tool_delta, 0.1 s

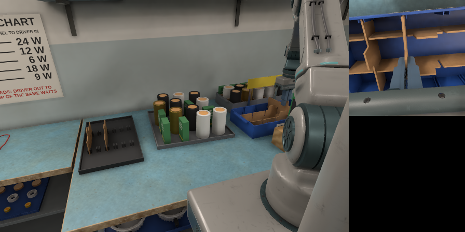R 483 383 856, 0 100 -1, -95 0 -31, 2. Base. Camera 486, -1 45 89, 100 3 0

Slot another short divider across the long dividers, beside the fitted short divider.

R500500520500500500498 B500500500
